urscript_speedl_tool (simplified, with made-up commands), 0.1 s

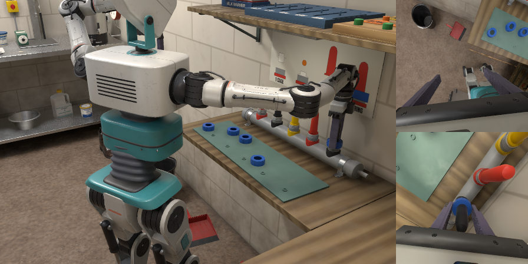R 498 613 1236, 0 100 0, 55 0 84, 53. L -218 393 1567, 0 100 0, 85 0 -53, 128. Base. Camera 718, 0 42 91, 100 1 0

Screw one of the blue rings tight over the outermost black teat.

right: speedl(in_tool([0.000, -0.001, 0.005, -0.03, -0.03, 2.18]), a=5)
right: rq_move(162)
left: speedl(in_tool([0.000, 0.000, 0.000, 0.00, 0.00, 0.00]), a=5)
left: rq_move(0)
set_base([0.000, 0.000, 0.00])
